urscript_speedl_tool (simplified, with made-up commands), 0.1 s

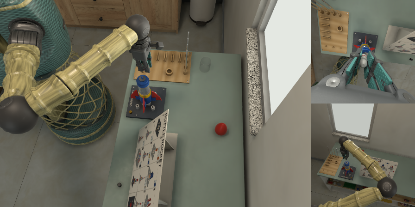R -101 927 675, 2 100 0, -27 0 -96, 17. Base. Camera 1236, -5 88 47, 100 6 0

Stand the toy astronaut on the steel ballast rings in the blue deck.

speedl(in_tool([-0.029, 0.043, 0.077, 0.01, 0.01, 0.34]), a=5)
rq_move(229)
set_base([0.000, 0.000, 0.00])
